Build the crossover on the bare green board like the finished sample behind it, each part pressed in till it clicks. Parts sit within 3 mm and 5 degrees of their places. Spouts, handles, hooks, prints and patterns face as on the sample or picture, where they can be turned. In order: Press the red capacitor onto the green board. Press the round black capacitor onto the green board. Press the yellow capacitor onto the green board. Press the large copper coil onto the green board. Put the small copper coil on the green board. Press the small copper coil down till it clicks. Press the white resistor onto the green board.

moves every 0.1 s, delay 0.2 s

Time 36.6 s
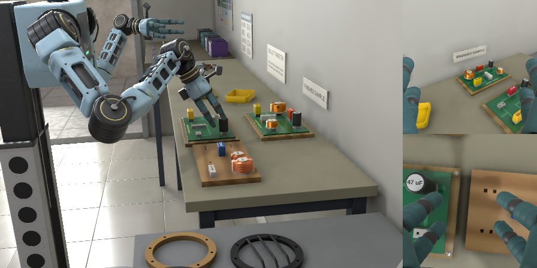C518 R509600575545589510521500402055t519464631i519536631m481536631r481464631e442578510 L472547696588507454453501411112t519566631i519434631m481434631r481566631e389599683

R517499432500497501500
R517499433
R517500433499497500500
R516503436499497500500
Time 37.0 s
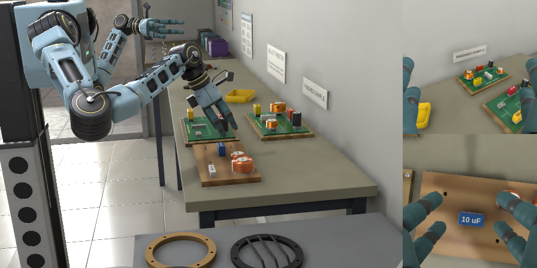C518 R515600553543589511524501403055t519464631i519536631m481536631r481464631e434570497 L472547696588507454453501411112t519566631i519434631m481434631r481566631e389599683

R515506441
R511509453499498501500
R508511467
R504510482
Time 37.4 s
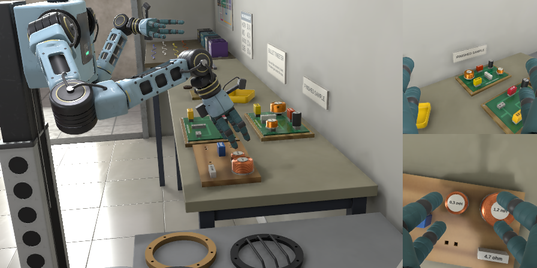C518 R521602532542590513527501404055t519464631i519536631m481536631r481464631e430564492 L472547696588507454453501411112t519566631i519434631m481434631r481566631e389599683

R501507492
hold
hold
hold
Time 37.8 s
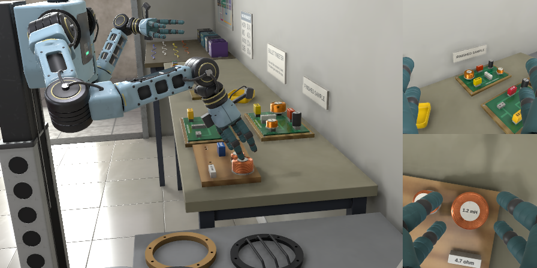C518 R523605526541590512528500404055t519464631i519536631m481536631r481464631e429564491 L472547696588507454454501411112t519566631i519434631m481434631r481566631e389599683

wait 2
R499499502
hold
R499499502
hold
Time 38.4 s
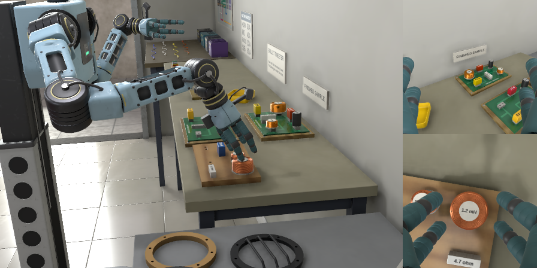C518 R523605526542590512528500404055t519464631i519536631m481536631r481464631e429564491 L472547696588507454454501411112t519566631i519434631m481434631r481566631e389599683

R499499501
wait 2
R499504500
R499509500
R499518500
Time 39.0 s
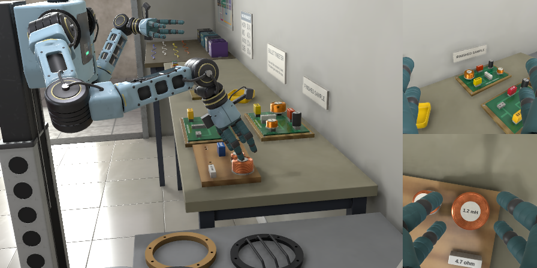C518 R523605526542590512528500404055t519464631i519536631m481536631r481464631e429564491 L472547696588507454454501411112t519566631i519434631m481434631r481566631e389599683

R499523500501499499500
R499523500e497504501
R499519500t500506500i500494500m500494500r500506500
R499512500500500500500t500512500i500488500m500488500r500512500
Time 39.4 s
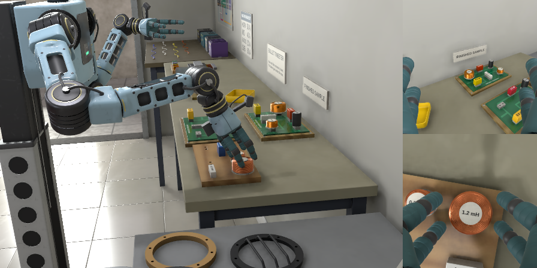C518 R523612526542590513529500404055t519464631i519536631m481536631r481464631e428566492 L472547696588507454454501411112t519566631i519434631m481434631r481566631e389599683

R499507500t500512500i500488500m500488500r500512500
Rt500504499i500494499m500494499r500506499
Rt500514495i500477492m500476492r500523492
Rt500527488i500459480m500458480r500540480
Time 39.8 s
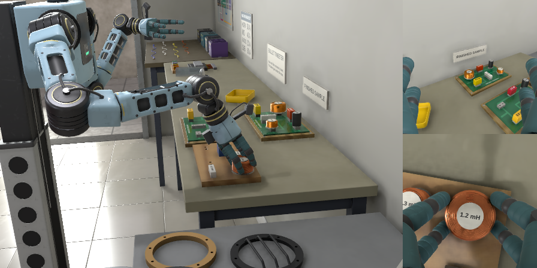C518 R523615526542590513529500404041t519472632i519529631m481530631r481471631e428566492 L472547696588507454454501411112t519566631i519434631m481434631r481566631e389599683

Rt500532485i500453472m500451472r500547473
Ri500454473m500453473
Ri500454473
R498498499m500453473
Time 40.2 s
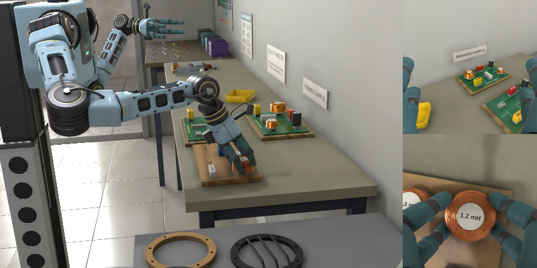C518 R523615526542590513529500404036t520475630i519527630m481528630r481473630e428567492 L472547696588507454454501411112t519566631i519434631m481434631r481566631e389599683

R498492499
R497480500
R498464503
R495456515
R491456533
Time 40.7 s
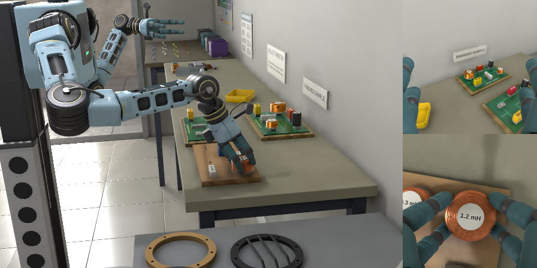C518 R523612526542590513529501404036t520475630i519527630m481528630r481474630e428565491 L473547696588507454454501411112t519566631i519434631m481434631r481566631e389599683

R487467551
R485480562
R484490568
R484494570500501499500
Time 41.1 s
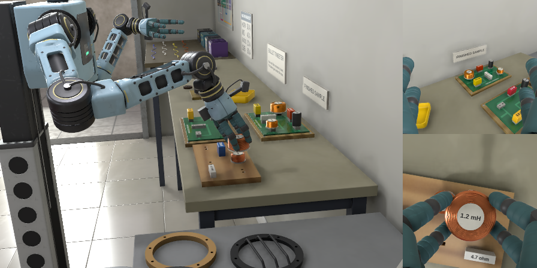C518 R520600537542590513529500404036t520475630i519527630m481528630r481474630e432566493 L472547696588507454454501411112t519566631i519434631m481434631r481566631e389599683

R484496570
R483497570
R483498570
R483498570501499500500t499529488e526516543
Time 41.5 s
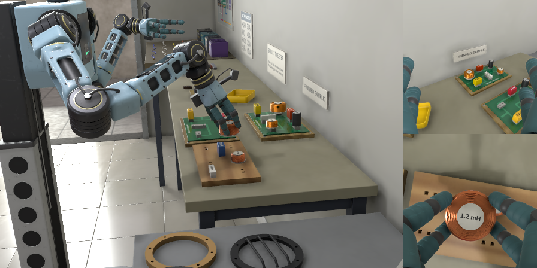C518 R515598559542590512527499404036t520475630i519527630m481528630r481474630e440573504 L472547696588507454454501411112t519566631i519434631m481434631r481566631e389599683

R483498570e526513545
R483498569e525511548
R483498569e523510551
R483498569501500500500e520508554
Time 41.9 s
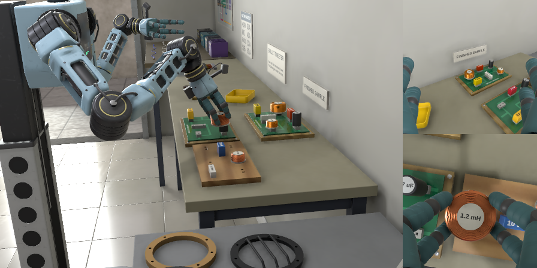C518 R509598582542590512528500404036t520475630i519527630m481528630r481474630e448579519 L472547696588507454454501411112t519566631i519434631m481434631r481566631e389599683

R482498569e517505556
R482498569e515502557
R482498569e512499558
R483499568e509496558
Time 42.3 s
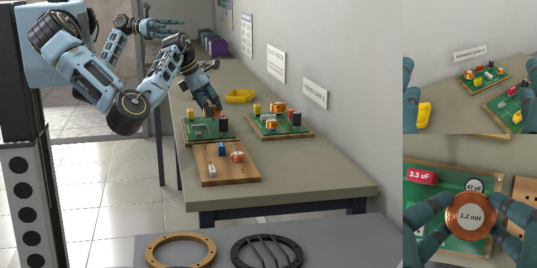C518 R504598605542590512528500404036t520475630i519527630m481528630r481474630e454581537 L472547696588507454454501411112t519566631i519434631m481434631r481566631e389599683

R484500565e505494556
R484502560e502493551
R487505549
R490507534
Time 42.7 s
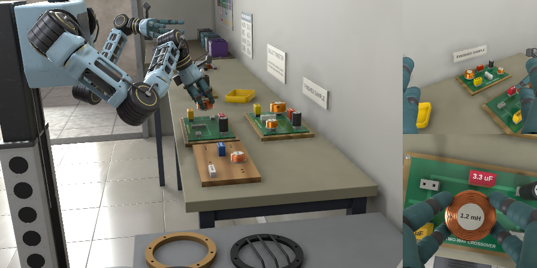C518 R499599628542590512527500404036t520475630i519527630m481528630r481474630e457579556 L472547697588507454454501411112t519566631i519434631m481434631r481566631e389599683

R494507519i501454472m501453472r501545473
Ri501454472m501453472r501545473
R498501502i501454473m501453472r501545474
hold
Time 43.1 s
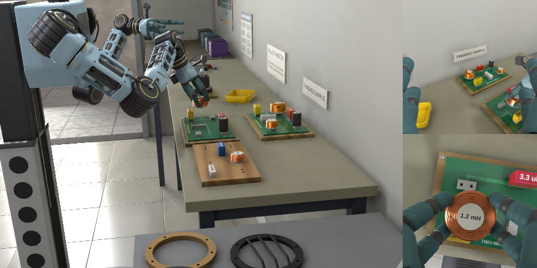C518 R496601640542590512528500404036t520475630i519527630m481528630r481474630e456579563 L472547697588507454454501411112t519566631i519434631m481434631r481566631e389599683

Ri501454473m501453472r501545474
R499499499i501454473m501453472r501545474
Ri501454473m501453472r501545474
Ri501454473m501453472r501545474
R499498497t499528488i501454473m501453472r501545474
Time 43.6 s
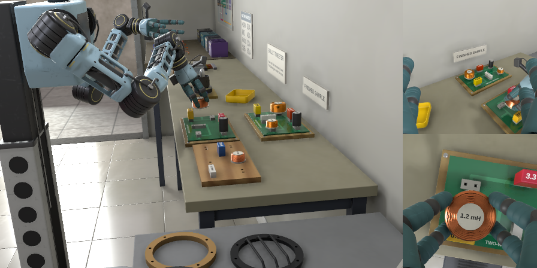C518 R496602640542590513528500404036t520475630i519527630m481528630r481474630e455579563 L472547697588507454454501411112t519566631i519434631m481434631r481566631e389599683

R499498496i501454473m501453472r501545474
Ri501454473m501453472r501545474
Ri501454473m501453472r501545474
Ri501454473m501453472r502545474
Ri502454473m502453472r502545474
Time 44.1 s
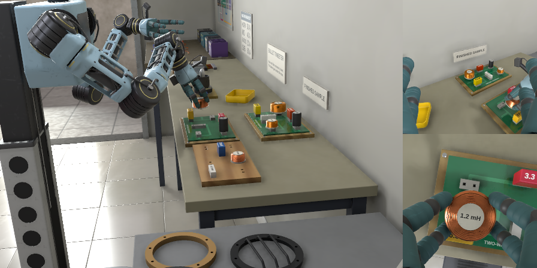C518 R496602639542590513528500404036t520475630i519527630m481528630r481474630e455579563 L472547697588507454454501411112t519566631i519434631m481434631r481566631e389599683

Ri502454473m502453472r502545474
R499499499i502454473m502453472r502545474
R507502502499500501500i502454473m502453472r502545474
R518506505498500503500i502454472m502453472r502545473
R524509507498500504500i502454472m502453472r502545473
R523510507498500504500i502454472m502453472r502545474
R517510505i502454472m502453472r502545474
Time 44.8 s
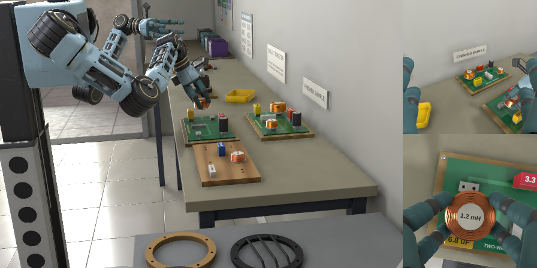C518 R499603640540591511528499404036t520475630i519527630m481528630r481474630e456577565 L472547696588507454454501411112t519566631i519434631m481434631r481566631e389599683

R511510503499500501500i502454472m502453472r502545473
R505509501i502454472m502453472r502545473
R502507500i502454472m502453471r502545473
R500505500t498528488i502454472m502453471r502545473
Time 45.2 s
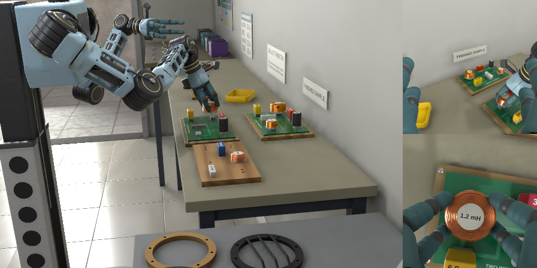C518 R505608642537592509528498404036t520475630i519527630m481528630r481474630e457575568 L472547697588507454454501411112t519566631i519434631m481434631r481566631e389599683

R499504499i502454472m502453471r502545473
R499505499i502454472m502453471r502545473
R499506499i502454473m502453472r502545474
R499507499i502454473m502453472r502545474
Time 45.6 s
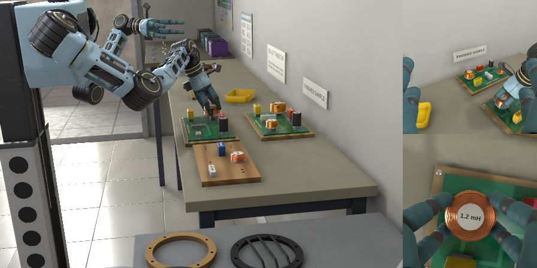C518 R506610643538592509528498404036t519475630i519527630m481528630r481473630e456576568 L472547697588507454454501411112t519566631i519434631m481434631r481566631e389599683

R499507499i502454473m502453472r502545474
R499508499i502454473m502453472r502545474
R500510499i502454473m502453472r502545474e500500499
R500513499i502454473m502453472r502545474e500500499
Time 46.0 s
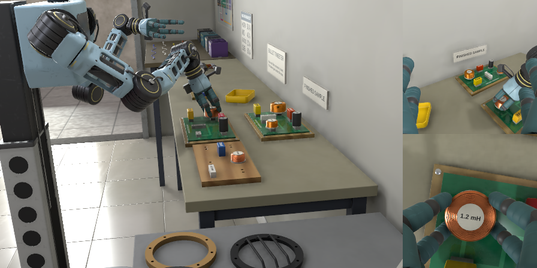C518 R506612643538592510528498404036t519475630i519527630m481528630r481474630e456576568 L472547696588507454454501411112t519566631i519434631m481434631r481566631e389599683

R500515499t500530486m500453473
R500516499
hold
hold
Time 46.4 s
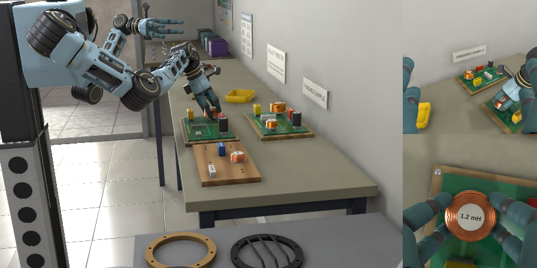C518 R506612643539592510528499404036t519475629i519527630m481528630r481474630e456575568 L472546696588507454454501411112t519566631i519434631m481434631r481566631e389599683

R500508499
R499503499t499522492i500463483m500462483r500536484
R499501499t500508498i500486497m500486497r500513497
R499500499t500499500i500501500m500501500r500499500
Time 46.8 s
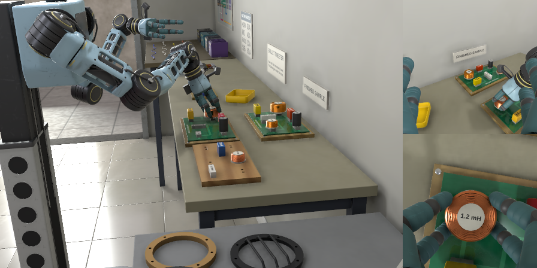C518 R506612643538592509528498404036t520475629i519527630m481528630r481474630e456575568 L472547696588507454454501411112t519566631i519434631m481434631r481566631e389599683

R499500499t500497500i500503500m500503500r500497500
R499498499t500495500i500504500m500504500r500495500
R499493499500500501500t499489501i500509500m500509500r500490500
R499486497500500502500t499496501i500503500m500503500r500496500
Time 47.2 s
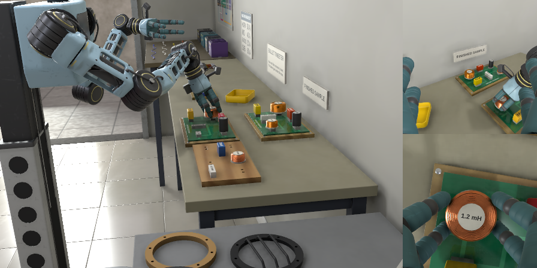C518 R506612643538592509528498404043t520472629i519531631m481532631r481471630e456576568 L472547697588507454454501411112t519566631i519434631m481434631r481566631e389599683

R500474492500501502500t499500501i500500501m500499500r500500501
R502466484500502501500i500497500m500496500
R505467467500503500500
R508474451500503499500e508502464
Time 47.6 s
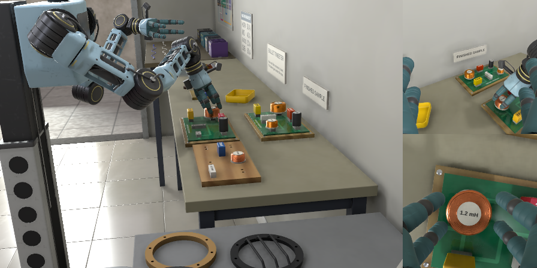C518 R506605641536593509527499404049t519468630i519534631m481534631r481467631e458574568 L472547697588507454454501411112t519566631i519434631m481434631r481566631e389599683

R510485439500503499500t500499500i500499500e505507453
R511493433500503499500e501508449
R511498431500503500500e497509448
R511499431500504499500e493507448
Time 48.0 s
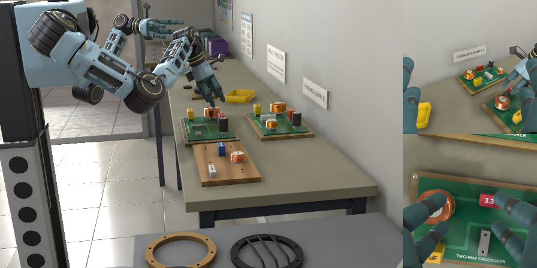C518 R509598624537592509524499403048t519468631i519532631m481533631r481468631e460576554 L472547696588507454453501411112t519566631i519434631m481434631r481566631e389599683

R511500431e491505449
R512500431500504499500e489502450
R512500431
R511500431499504500500
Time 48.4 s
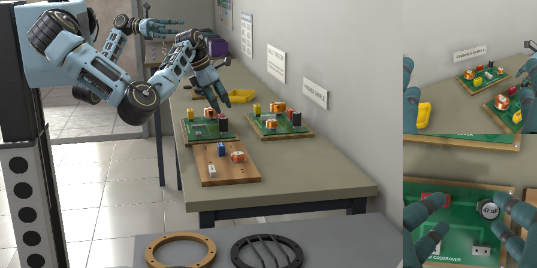C518 R514598602539592508520500402048t519468631i519532631m481533631r481468631e457578537 L472547697588507454453501411112t519566631i519434631m481434631r481566631e389599683

R511499431499504499500
R511499432
R511500432500503499500
R511500432500503499500e480489459
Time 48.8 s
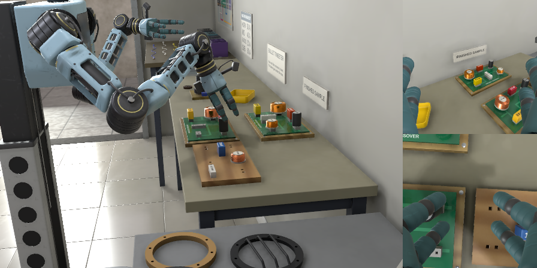C518 R518598579539592506517500401048t519468631i519532631m481533631r481468631e451577522 L472547696588507454453501412112t519566631i519434631m481434631r481566631e389599683

R511503432500504499500e479487461
R511506434500504499500
R510513441
R508518450500503499500
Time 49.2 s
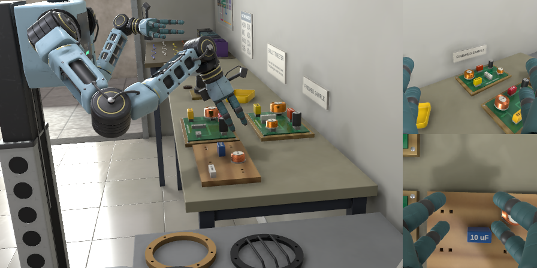C518 R522599557540591505513500401048t519468631i519532631m481533631r481468631e444574508 L472547696588507454453501411112t519566631i519434631m481434631r481566631e389599683

R505520466
R502518481
R501513492
hold
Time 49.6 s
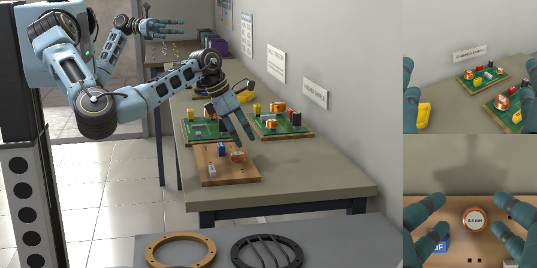C518 R525605544541591505510501401048t519468631i519532631m481533631r481468631e439573503 L472547696588507454454501411112t519566631i519434631m481434631r481566631e389599683

hold
hold
hold
hold
hold
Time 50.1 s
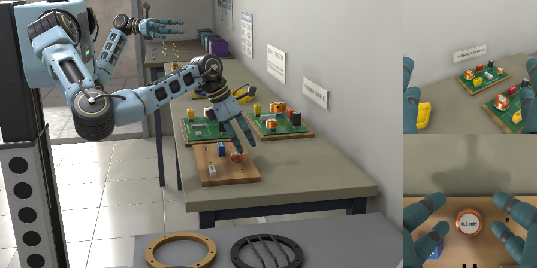C518 R525607543541591504510500401048t519468631i519532631m481533631r481468631e438573503 L472547696588507454454501411112t519566631i519434631m481434631r481566631e389599683

R498499501
R498499502
hold
R499499501
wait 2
R499503500
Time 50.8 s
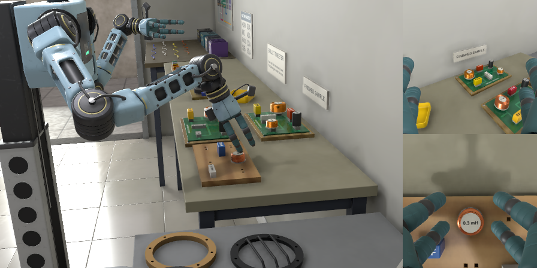C518 R525607544541591504510500401048t519468631i519532631m481533631r481468631e438573503 L472547696588507454454501411112t519566631i519434631m481434631r481566631e389599683

R499507500500500499500
R499513500
R499517500
R499517500500500499500
R499514500t500505500i500494500m500494500r500506500
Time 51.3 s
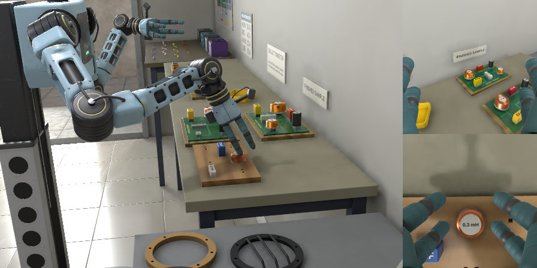C518 R525610544542591504510500401048t519468631i519532631m481533631r481468631e437574503 L472547696588507454454501411112t519566631i519434631m481434631r481566631e389599683

R499510500t500503500i500495499m500495499r500505499
R499506500t500514497i500479495m500479495r500522494
Rt500504500i500496500m500496500r500505500
Rt500503501i500497501m500502501r500498501
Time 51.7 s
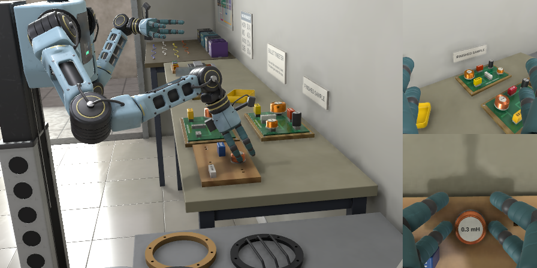C518 R525615544542591504510500401036t519473630i519525630m481526630r481475630e436575503 L472547696588507454454501411112t519566631i519434631m481434631r481566631e389599683

R499499500t500501502i500502502
R500498500t500503501
Rt500509497i500485496m500483496r500517495
R499497500t500521491i500467484m500464485r500536484
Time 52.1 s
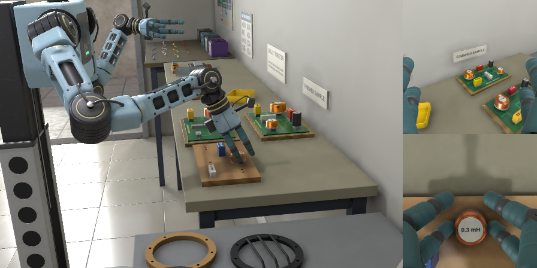C518 R525615544542591504510500401027t519478631i519522631m481528631r481474631e436576503 L472547696588507454454501411112t519566631i519434631m481434631r481566631e389599683

Rt500528485i500459474m500454474r500545473
Rt500516492i500475485m500461480r500539480
Rt500488506i500520508m500496501r500503501
Rt500487506i500521508m500495501
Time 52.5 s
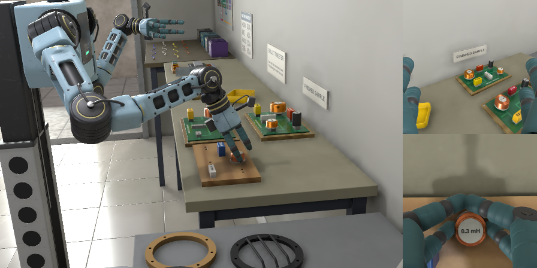C518 R525614544542590504510500401000t519491626i519501623m481524631r481477630e436575503 L472547696588507454454501411112t519566631i519434631m481434631r481566631e389599683

Rr500504501
Rm500492499r500506499
Ri500504501m500492498r500508499
R499496500m500491498r500509498
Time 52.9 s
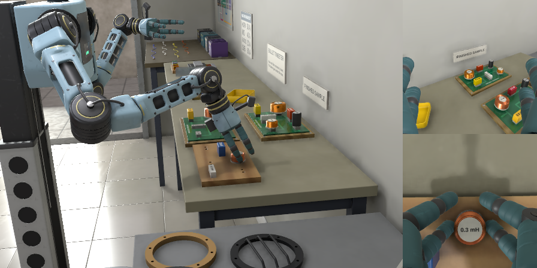C518 R525614544542590504510500401025t519479631i519520631m481525633r481475632e436575503 L472547696588507454454501411112t519566631i519434631m481434631r481566631e389599683

R499491499500499499500m500490498
R497481504t500501499i500499500m500490497r500510497
R492471512m500489497r500511497
R484468526r500512497
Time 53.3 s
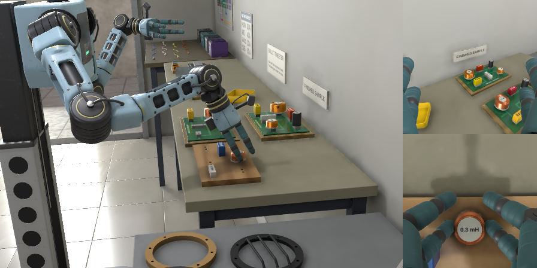C518 R525612544543590505511500401026t519479631i519521631m481524632r481475632e436575503 L472547696588507454454501411112t519566631i519434631m481434631r481566631e389599683

R475474541m500488496r500513496e509502508
R468484553m500487496
R464493559r500514496
R462497562m500486495
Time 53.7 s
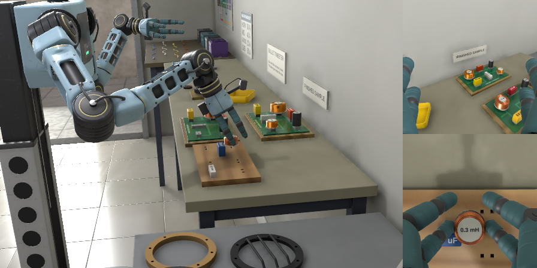C518 R518603555543590504511500401025t519480631i519521631m481524632r481475632e439575505 L472547696588507454454501411112t519566631i519434631m481434631r481566631e389599683

R462499562m500485495r500515495
R462499562r500516495
R463500562m500484495e513516538
R464501560r500517494e513514539
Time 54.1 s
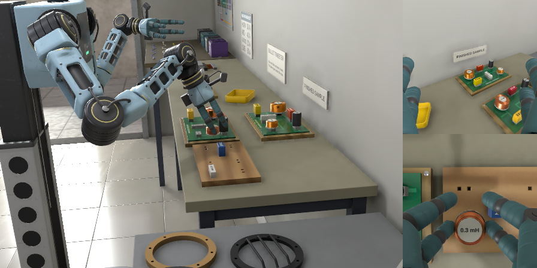C518 R506603575543590504511499401024t519480631i519520631m481524632r481476632e441581514 L472547696588507454454501411112t519566631i519434631m481434631r481566631e389599683

R467504555m500483494r500518494e510512538
R472506545m500482494
R480509531m500481494r500519494
R488509518
